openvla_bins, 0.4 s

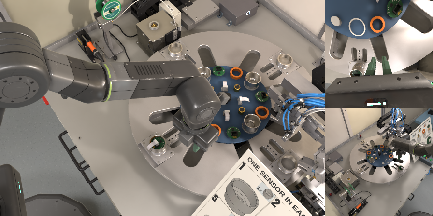R 83 99 894, 2 51 86, 72 59 -37, 16. Base. Camera 877, -3 -51 -86

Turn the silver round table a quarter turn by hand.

134 146 157 128 125 122 37 128 128 128
